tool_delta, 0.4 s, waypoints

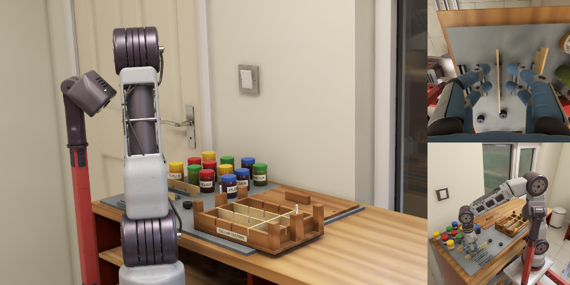R -219 533 1934, 0 100 0, 75 0 66, 27, tips 19 -22 147, 18 21 146, -18 21 146, -18 -21 147. Base. Camera 601, -1 22 98, 100 5 0

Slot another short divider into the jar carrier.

R490499515500500500486t500509500i500493500m500493500r500509500 B500500500
